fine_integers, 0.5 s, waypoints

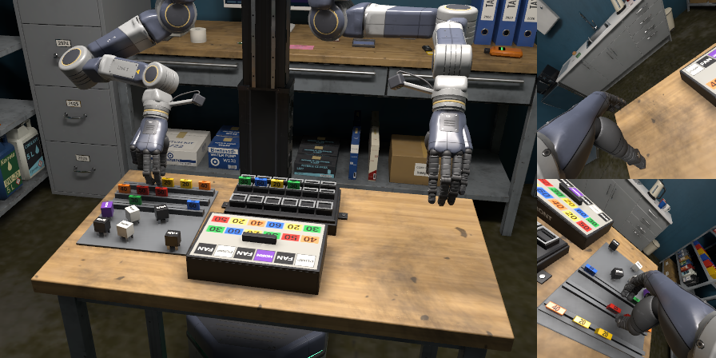R 409 -164 956, 0 0 -100, 100 3 0, 33, tips 15 23 124, 23 71 125, 6 71 125, -10 40 66, -21 39 59. L 548 455 1071, 0 -1 -100, -100 -1 0, 96, tips 15 12 123, 21 -106 124, 4 -106 125, -13 -107 122, -28 -104 102. Base. Camera 1526 317 1566, -87 -16 -46, -19 98 0
40908,-16393,95578,21891,22515,62,3288,1534,2267,12388,2335,7058,12506,622,7052,12480,-959,4006,6595,-2103,3907,5935,54778,45471,107123,22317,-21997,38,9600,1507,1200,12308,2109,-10568,12423,401,-10622,12529,-1253,-10689,12155,-2814,-10439,10221,0,0,0

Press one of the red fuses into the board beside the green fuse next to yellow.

40892,-16117,93798,22036,22461,-59,2349,1534,2667,12388,2337,6477,12509,621,6472,12482,-964,3999,6559,-2077,3911,5940,54767,45458,107126,22317,-22000,33,9600,1507,1200,12308,2109,-10568,12423,401,-10622,12529,-1253,-10689,12155,-2814,-10439,10221,-2,2,0
